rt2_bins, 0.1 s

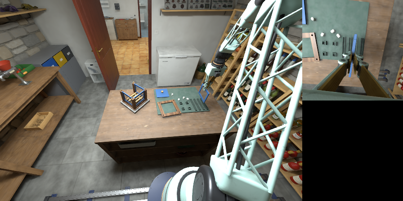R 771 -385 1077, 1 -2 -100, -5 -100 2, 6. Base. Head -5 47. Camera 60 204 1707, 68 -6 -73, -8 -100 0

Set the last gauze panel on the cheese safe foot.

0 131 145 135 127 128 124 255 128 128 128 128 128
